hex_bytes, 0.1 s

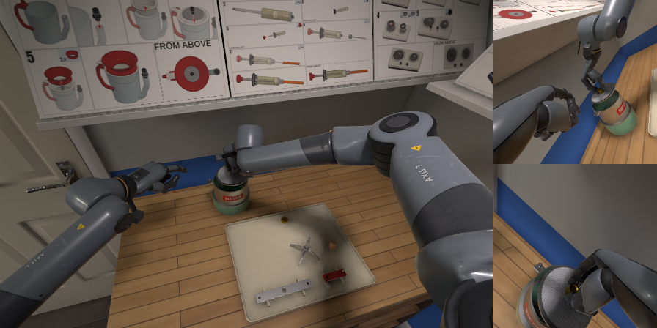R -47 554 602, -1 100 -1, -38 1 92, 12, tips 16 32 123, 25 61 125, 6 59 124, -14 43 56. L -220 493 460, 19 90 39, -41 43 -80, 0, tips 35 -77 94, 29 -110 121, 6 -40 65, -13 -37 60. Base. Camera 741, 0 66 75, 100 0 0

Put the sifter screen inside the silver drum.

81482183C800800800FFF800800800800800800800800800800800800800800800800800800FFF800800800800800800800800800800800800800800800
